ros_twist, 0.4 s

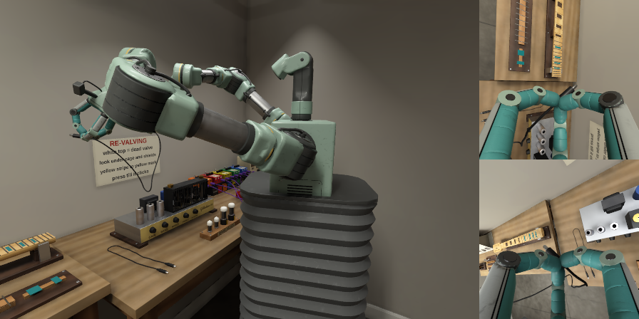R 557 46 420, 55 20 -81, -76 -28 -58, 2, tips 0 -6 127, 10 4 131, -10 4 131. L 574 298 420, 59 21 -78, 74 26 62, 1, tips 0 8 129, 9 -3 133, -8 -2 134. Base. Camera 22 848 482, 23 -96 -17, -97 -24 1

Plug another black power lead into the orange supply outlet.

right_twist: {linear: {x: -0.001, y: -0.002, z: -0.001}, angular: {x: 0.00, y: 0.00, z: 0.00}}
right_gripper: {position: 0.000}
right_thumb: {thumb_x: 0.000, thumb_y: 0.000, thumb_z: 0.000}
right_index: {index_x: 0.000, index_y: 0.000, index_z: 0.000}
right_middle: {middle_x: 0.000, middle_y: 0.000, middle_z: 0.000}
left_twist: {linear: {x: -0.001, y: -0.002, z: 0.000}, angular: {x: 0.00, y: 0.00, z: 0.00}}
left_gripper: {position: 0.000}
left_thumb: {thumb_x: 0.000, thumb_y: 0.000, thumb_z: 0.000}
left_index: {index_x: 0.000, index_y: 0.000, index_z: 0.000}
left_middle: {middle_x: 0.000, middle_y: 0.000, middle_z: 0.000}
cmd_vel: {linear: {x: 0.000, y: 0.000}, angular: {z: 0.000}}
